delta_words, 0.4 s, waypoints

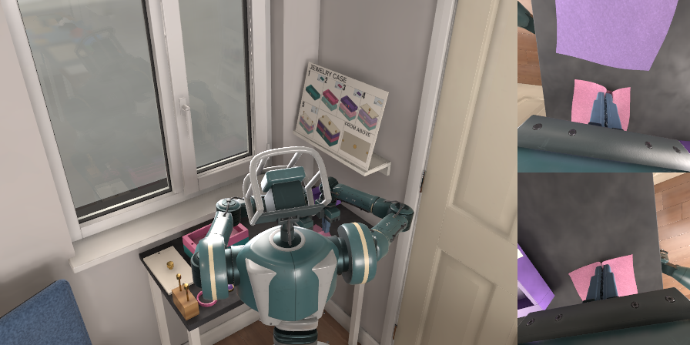R 246 1213 1532, -1 100 0, 48 1 -88, 2. L 134 1213 1470, -1 100 0, -47 -1 88, 2. Base. Camera 1240, -1 52 85, 100 2 0

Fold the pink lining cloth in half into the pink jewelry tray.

R left 1 up 30 near 1 tipaway 0 close 2 L left 1 up 27 tipaway 0 close 2 B500500500
